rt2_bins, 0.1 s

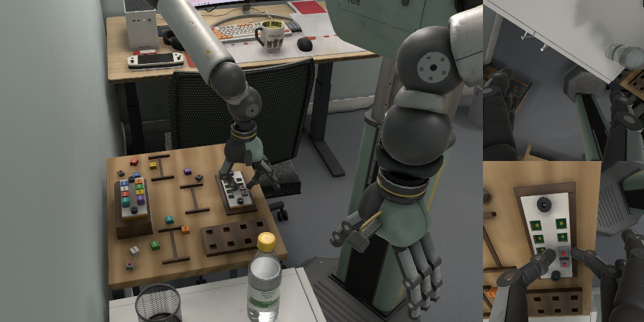R 319 -174 854, 0 -1 -100, -88 47 -1, 19, tips 0 -20 144, 23 83 143, 0 17 147, -23 82 143. L 484 309 1095, 0 0 -100, 0 -100 0, 126, tips 0 76 145, 23 -74 147, 0 -74 147, -23 -74 147. Camera 935 525 1629, -53 -60 -60, -76 65 1

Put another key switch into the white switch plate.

0 125 124 133 128 128 127 216 128 129 129 128 132 126 128 128 128 128 132 126 128 128 128 128 128 128 0 128 128 128 128 128 128 128 128 128 128 128 128
